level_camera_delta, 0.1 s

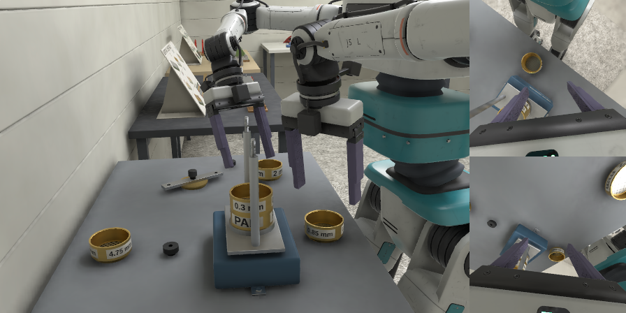R 21 337 936, 23 90 -37, 84 1 55, 102. L 151 321 719, 12 99 12, 74 0 -67, 102. Base. Camera 473, -1 34 94, 100 4 0

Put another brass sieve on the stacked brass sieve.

R509520547493500494500 L505521545501500500500 B500500500
